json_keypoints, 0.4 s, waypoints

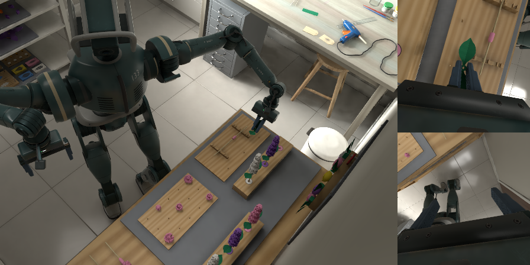R 313 -314 385, 0 0 -100, 0 -100 0, 110. L 351 528 66, 16 -46 -87, -93 -37 2, 11. Base. Camera 980 -279 1369, -46 35 -82, 51 85 8
{"right": {"points": [312.9, -313.8, 505.2, 313.0, -248.8, 385.2, 312.9, -378.8, 385.2]}, "left": {"points": [331.7, 583.4, 171.0, 336.7, 522.4, 66.6, 365.7, 533.8, 66.0]}, "base": [0.0, 0.0, 0.000]}

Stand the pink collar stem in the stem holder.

{"right": {"points": [312.8, -313.9, 505.2, 312.9, -248.9, 385.2, 312.8, -378.9, 385.2]}, "left": {"points": [337.6, 590.8, 167.5, 341.9, 528.9, 63.8, 369.4, 537.4, 63.8]}, "base": [-0.2, 0.0, 0.000]}
